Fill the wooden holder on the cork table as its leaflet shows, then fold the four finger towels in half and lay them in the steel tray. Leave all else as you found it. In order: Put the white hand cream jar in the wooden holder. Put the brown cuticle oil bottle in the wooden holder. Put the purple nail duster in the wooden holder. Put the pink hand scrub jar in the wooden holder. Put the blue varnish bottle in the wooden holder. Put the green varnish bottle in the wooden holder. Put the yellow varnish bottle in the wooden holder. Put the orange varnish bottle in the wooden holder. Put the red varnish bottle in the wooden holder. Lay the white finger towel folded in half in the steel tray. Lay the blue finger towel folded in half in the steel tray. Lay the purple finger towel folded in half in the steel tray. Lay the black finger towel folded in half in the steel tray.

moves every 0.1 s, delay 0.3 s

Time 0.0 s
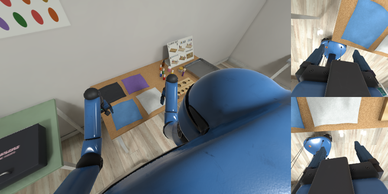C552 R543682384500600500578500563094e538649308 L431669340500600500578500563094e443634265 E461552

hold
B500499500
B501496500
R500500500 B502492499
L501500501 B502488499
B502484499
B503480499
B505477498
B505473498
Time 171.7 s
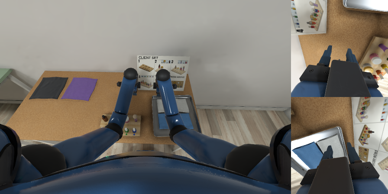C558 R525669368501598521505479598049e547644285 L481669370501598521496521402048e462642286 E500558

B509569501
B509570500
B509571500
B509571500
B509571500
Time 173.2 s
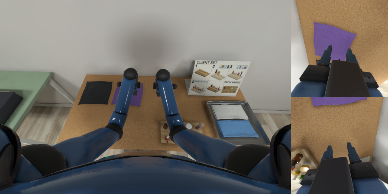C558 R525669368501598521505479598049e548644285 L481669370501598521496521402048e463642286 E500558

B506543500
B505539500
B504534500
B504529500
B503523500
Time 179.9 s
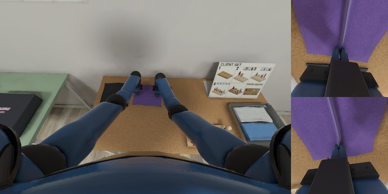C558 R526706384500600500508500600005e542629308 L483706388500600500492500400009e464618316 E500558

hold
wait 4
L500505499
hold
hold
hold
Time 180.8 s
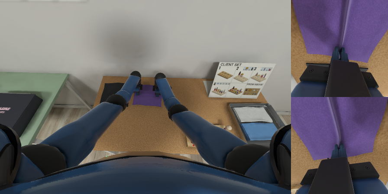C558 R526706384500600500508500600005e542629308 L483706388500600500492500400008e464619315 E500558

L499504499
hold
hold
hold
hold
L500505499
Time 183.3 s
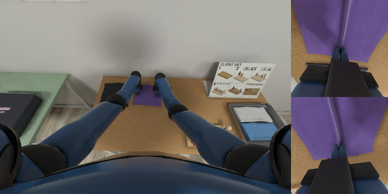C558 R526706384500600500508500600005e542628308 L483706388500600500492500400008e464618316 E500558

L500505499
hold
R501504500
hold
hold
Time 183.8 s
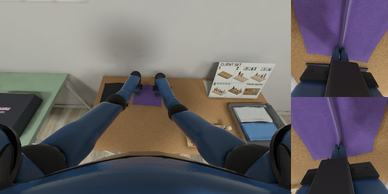C558 R526706384500600500508500600005e542628308 L483706388500600500492500400008e464618316 E500558

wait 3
L499504499
hold
L499505499
hold
R500503500
hold
hold
R501499500500500500500 L500501499500500500500
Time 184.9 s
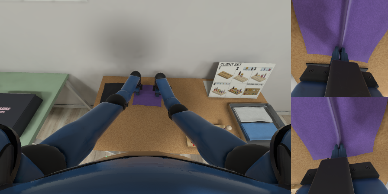C558 R526706384500600500508500600005e542628308 L482706388500600500492500400008e464618316 E500558

R501494500501500500500 L500496499501500500500
R500487500502500500500 L500488499
R500480499502500500500 L499480499502500500495
R500475499503500500500 L499475498504500500500
R500472499504500500500 L500473497504500500500
R500471499506500499500 L500472498506500500500
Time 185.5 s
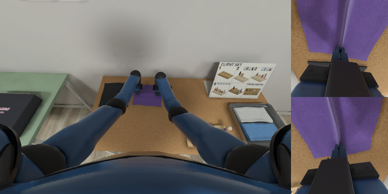C558 R526701383500600502508498600005e543631304 L483702387500600501492501400007e464622311 E500558

R500472499508500499500 L499472499508500500500
R500473499509500499500 L500472498509500500500
R501473498510500499500 L501472497510500499500
R503474496511499499500 L503474494511499499500
R505476494511498499500 L505477492511498499500
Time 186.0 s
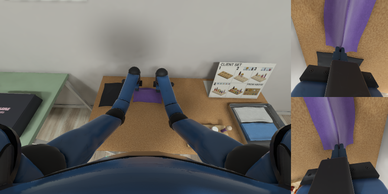C558 R526686383501599513508487599005e543636298 L482687386501599513492513401004e462632302 E500558

R508479493510498499500 L507479489511497500500
R510481492510497499500 L509481487510497500500
R511482492511496500500 L510482486510497500500
R511483492510497500500 L510482487510496500500
R509485493509497499500 L509484488509497499500
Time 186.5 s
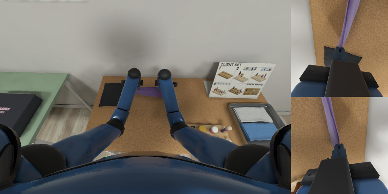C558 R530672380501594535504465594005e546643286 L486673381501594535496535406004e461641288 E500558

R507488494508497499500 L507487490508498499500
R505491496505498500500 L504492494506498500500
R503494498503499500500 L503495497
L502498498501499500500
hold
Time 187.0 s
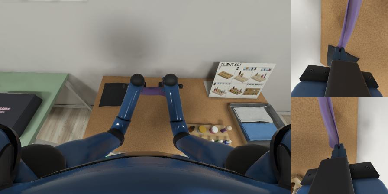C558 R534665376499588548499452588005e549647278 L490665376500588548501548412004e461645280 E500558

hold
R500499500
hold
hold
hold
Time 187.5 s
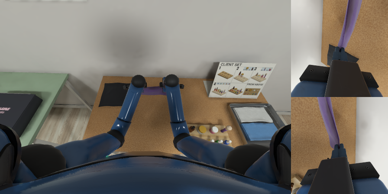C558 R534664376499587549499451587005e549648276 L491664375499587549502549413004e462645279 E500558

hold
hold
hold
R500500499501500500500
hold
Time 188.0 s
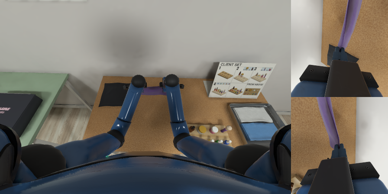C558 R534664376499587549499451587005e549648276 L491664375499587549502549413004e462645279 E500558

hold
hold
hold
hold
hold
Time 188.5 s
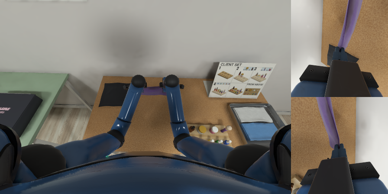C558 R534664376499587550499450587005e549648276 L491664375499587549502549413004e462645279 E500558

R500499500 B500498500
B499495500
B499491500
L501499500 B498487499
B498483499
B497479500
B497475500
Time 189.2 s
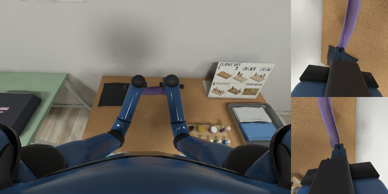C558 R535664376499587550498450587005e549648276 L491664375499587549502549413004e462645279 E500558

B496471499
B496468499
B495465499
B495461499
B494458499
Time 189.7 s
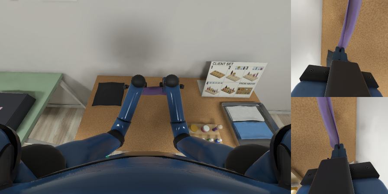C558 R535664376499587550498450587005e548648276 L491664375499587549502549413004e460645279 E500558

B494455499
B494453498
B494450498
B493448499
B493446499
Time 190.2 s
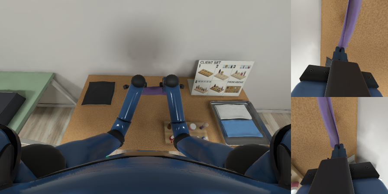C558 R535664376499587550499450587005e547648276 L491664375499587549502549413004e459645279 E500558

B493445498
B492443498
B492442499
B492441499
B492440498
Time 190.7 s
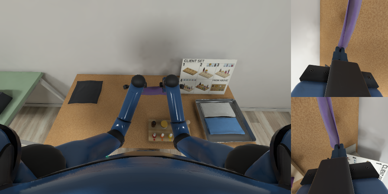C558 R534664376499587550499450587005e546648276 L490664375499587549502549413004e459645279 E500558

B492439498
B492440498
B492440498
B492441498
B493441499
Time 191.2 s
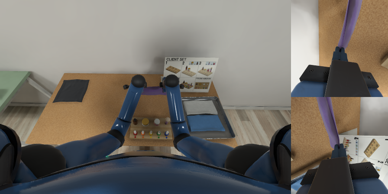C558 R534664376499587550499450587005e546648276 L490664375499587549502549413004e458645279 E500558

B493442499
B492444498
B492446498
B493447499
B494449499
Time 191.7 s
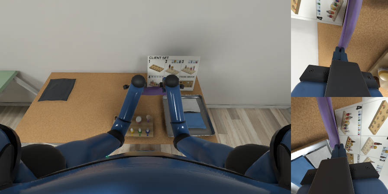C558 R534664376499587550499450587005e546648276 L490664375499587549502549413004e459645279 E500558

B494451498
B494454498
B494457499
B494460499
B495463499
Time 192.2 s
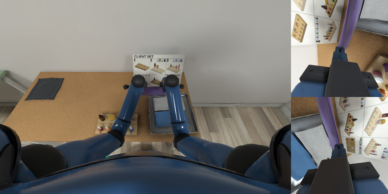C558 R534664376499587550499450587005e546648276 L490664375499587549502549413004e459645279 E500558

B496466499
B496470499
B496473500
B497477500
B498481499
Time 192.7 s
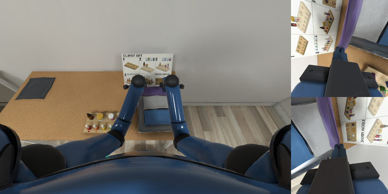C558 R534664376499587550499450587005e547648277 L490664375499587550502550413004e460645279 E500558

B498485499
B499489500
B499493500
hold
hold
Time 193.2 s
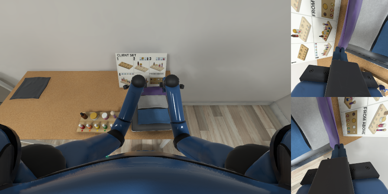C558 R534664376499587550499450587005e549648276 L490664375499587549502549413004e461645279 E500558

hold
hold
hold
R501500500
hold
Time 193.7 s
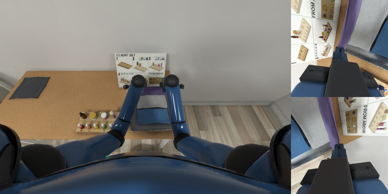C558 R535664376499587550498450587005e549648276 L491664375499587549502549413004e462645279 E500558

hold
hold
hold
hold
hold
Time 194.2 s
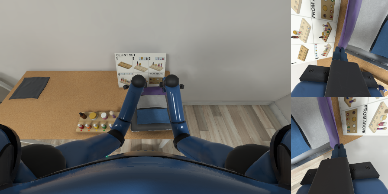C558 R534664376499587550498450587005e549648276 L490664375499587549502549413004e462645279 E500558

hold
hold
hold
R499501503 L499501502
R499502506501499500500 L499503505501499500500
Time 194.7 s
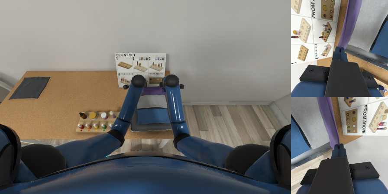C558 R534664376499587550499450587005e549648276 L490664375499587549502549413004e462645279 E500558

R498504510502498500500 L498505508502498500500
R497507512503498500500 L497507510503498500500
R497510512 L497509510503499500500
R498512510502499500500 L498512508503499500500
R499513506503499500500 L498512504503499500500
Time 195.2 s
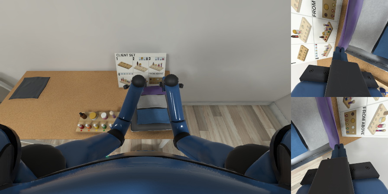C558 R533666380498586552497448585005e549647277 L490666378498586551504551414004e462645280 E500558

R500512502 L499511501
R500509500 L500508500
R500506500 L500506499501500500500
R500505498501500500500 L500505498
R500505497 L500505497502500500500
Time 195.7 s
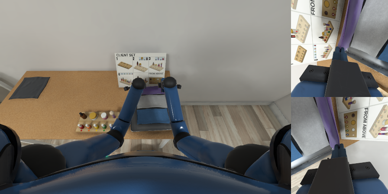C558 R533672383497584554496446584005e549647277 L489672381497584554505554416004e461646278 E500558

R500507494502500500500 L500507494
R501510492503500500500 L501509492502500500500
R501512489503500500500 L501511490503500500500
R500512488503500500500 L500513487504500500500
R500512487504500500500 L500513486504500500500
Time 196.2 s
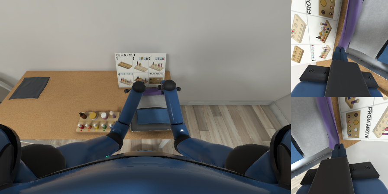C558 R533676381497583556496444583005e550649274 L489676379497583556505556417004e460647275 E500558

R501513486504500500500 L501512486503500500500
R501512486503500500500 L501512487503500501500
R501512486503499500500 L500512486503500501500
R501512486503499500500 L501512486504500500500
R501512486504500500500 L501512486504500500500
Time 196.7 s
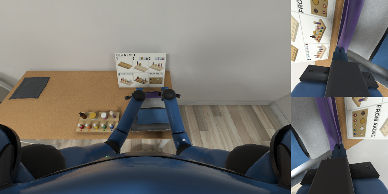C558 R533684374497579561496439579005e552652261 L489684371497579561504561421004e457650265 E500558

R500512486504500500500 L500512486503500500500
R500512486503500501500 L500512486503500500500
R501512486503500501500 L501512486503500500500
R501512486503500500500 L501512486503500500500
R501512486503500500500 L500512486503500500500
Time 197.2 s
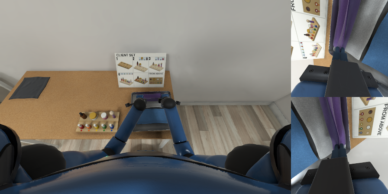C558 R534690367496576565495435576005e554653252 L490690364496576565504565424004e453652257 E500558

R501512487503500500500 L500512487503500500500
R500511488503500500500 L501511488503500500500
R500508490 L501508491
R501506493502500500500 L500506493502500500500
R500504496 L500504496
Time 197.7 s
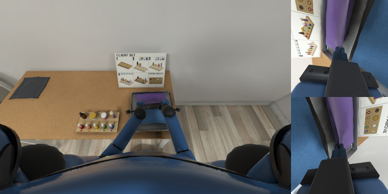C558 R534697359496572569496431572005e556653242 L490697357496572569504569428004e449653250 E500558

hold
hold
hold
R500499500500500500519 L500500500500500500519
hold
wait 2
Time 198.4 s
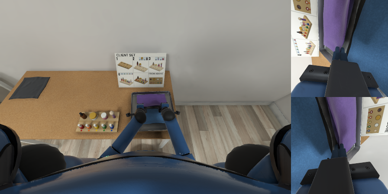C558 R534699357496571571496429571005e557652238 L490699354496571571504571430004e448653247 E500558

hold
hold
hold
hold
R501496493500500500489 L500496492500500500489
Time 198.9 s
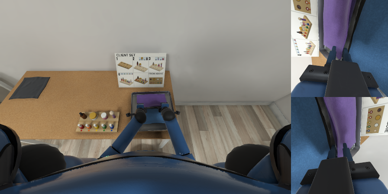C558 R534699357496571571496429571024e557652238 L490699354496571571504571430023e448653247 E500558

R501493486 L500492485
R501490485499500500500 L500489484499500500500
R501488487498500500506 L501488487498500500514
R501486491497500500500 L501486491496500500500
R500485494495500500500 L500484494495500500510
R500484496494500500500 L500483496494500500500
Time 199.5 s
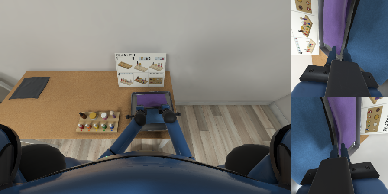C558 R535695352496571570496430571013e559652234 L490695349496571570504570429020e445653244 E500558

R499483500493500499504 L499483500493500500492
R496482514490501499500 L496482515491500500500
R492480531488501500504 L492481531488500500507
R490481538487501500500 L490481539486501500500
R490482538486501499504 L490482539486501500507
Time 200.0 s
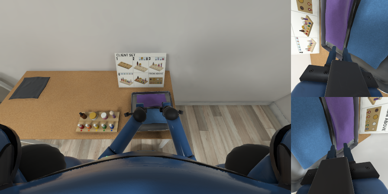C558 R534686351497580560496440580027e557653241 L490685349497580560504560420023e448653248 E500558

R490482536487500499500 L490482536487500500500
R490480534487500500503 L490481534488500500503
R490480533487501500500 L490480534488500499500
R491480533488501500504 L490480535487500499504
R491480534488500500500 L490480536487501500500
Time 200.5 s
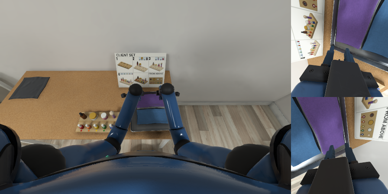C558 R528675371498592538496462592038e548648275 L484675369498592538503538408038e459647275 E500558

R490480535487500499503 L490480536488501500504
R490480535487501499500 L490480535488500500500
R490481533488501500503 L491481534488500500500
R492483528490501500500 L492482529490501499500
R494485523492500500500 L493485523492501499503
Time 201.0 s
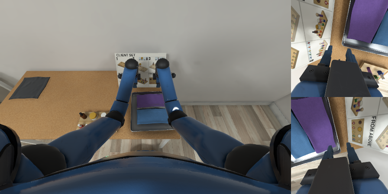C558 R523666388500599517497483598045e542634300 L479666386499599517503517402046e461634299 E500558

R496489516495500500500 L496490516494500500500
R497493509497500500500 L498493510497500500500
R499497503498500500500 L499496504499500500500
hold
R500500500
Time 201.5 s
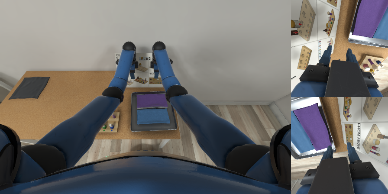C558 R520658401500600501498499600048e538609322 L476658400500600500502500400049e461611321 E500558

hold
L500500500
hold
B500502500
B500506500
R499499499 B500512500
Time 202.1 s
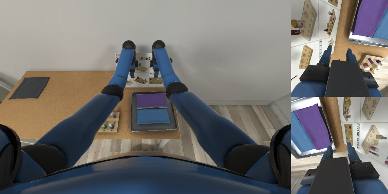C558 R520658402500600500498500600048e537606324 L475658401500600500502500400049e461609322 E500558

B500516500
B500521500
B501525500
B501529499
B500533499
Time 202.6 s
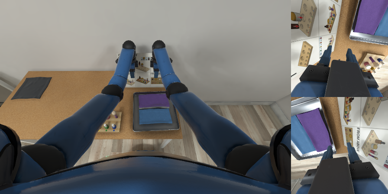C558 R519658402500600500498500600048e538606324 L475658401500600500502500400049e462609322 E500558

B500538500
B501541500
B501545499
B500548499
B500552500
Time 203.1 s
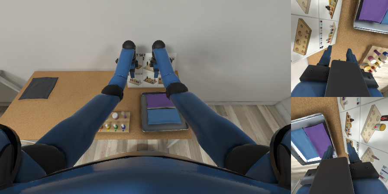C558 R519658402500600500498500600048e539606324 L475658401500600500502500400049e463609322 E500558

B501555500
B501557499
B501560499
B501562500
B501564500
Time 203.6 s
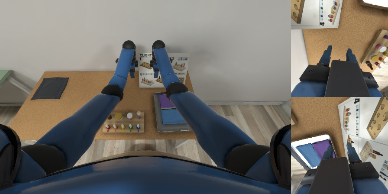C558 R519658402500600500498500600048e540606324 L475658401500600500502500400049e464609323 E500558

B501566499
B501568499
B501568499
B501569499
B501570499
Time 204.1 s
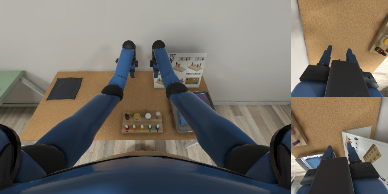C558 R519658402500600500498500600048e541606324 L475658401500600500502500400049e465609322 E500558

B501570500
B501569500
B501569499
B501569499
B500567499
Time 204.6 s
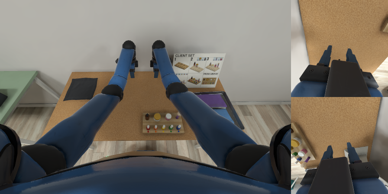C558 R520658402500600500498500600048e541606324 L475658401500600500502500400049e465609322 E500558

B500566500
B501564500
B501562499
B501560499
B501558500
